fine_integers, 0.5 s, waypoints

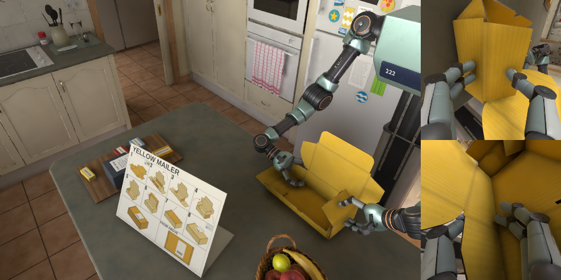R 458 -103 35, -18 94 -28, 81 -2 -59, 32, tips 0 -31 145, 12 22 146, -12 14 145. L 508 117 85, 3 -78 -63, 2 -63 78, 51, tips 0 34 146, 12 -34 147, -12 -34 147. Base. Camera 1219 407 942, -41 -66 -63, -83 56 -4
45765,-10260,3540,-16026,-9846,-4980,3185,0,-3127,14496,1151,2159,14584,-1152,1376,14463,50816,11704,8492,22490,354,223,5096,0,3427,14592,1152,-3379,14693,-1152,-3381,14658,0,0,0

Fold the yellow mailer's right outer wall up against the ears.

44910,-10454,2269,-15925,-9115,-4539,3390,0,-2902,14475,1152,2146,14590,-1151,2342,14653,51022,11119,7643,24157,390,182,4981,0,3423,14496,1152,-3369,14682,-1152,-3390,14680,17,-16,1
